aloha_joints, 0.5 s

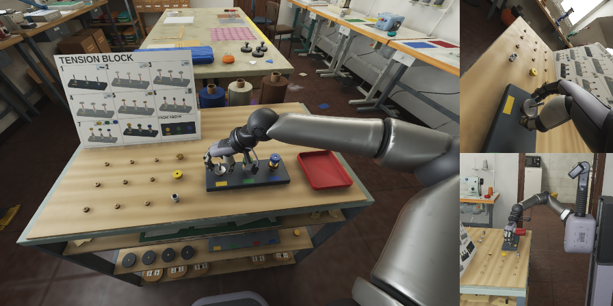R joints 123 48 63 114 -65 -43 -10, 453 -21 61, 1 2 -100, 41 91 2, 40, tips 13 13 105, 20 65 105, 5 66 105, -8 34 55. Torso joints 618. Base. Head -7 47. Camera 130 -11 471, 68 -8 -73, -12 -99 0
[2.150, 0.845, 1.102, 1.990, -1.132, -0.750, -0.174, 0.49, 0.013, 0.013, 0.105, 0.020, 0.065, 0.105, 0.005, 0.066, 0.105, -0.008, 0.034, 0.055, 0.618, 0.000, 0.000, 0.000, -0.119, 0.819]

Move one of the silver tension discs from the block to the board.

[2.147, 0.841, 1.099, 1.989, -1.135, -0.744, -0.173, 0.38, 0.013, 0.018, 0.105, 0.020, 0.060, 0.105, 0.005, 0.061, 0.105, -0.008, 0.034, 0.054, 0.618, 0.000, 0.000, 0.000, -0.119, 0.819]
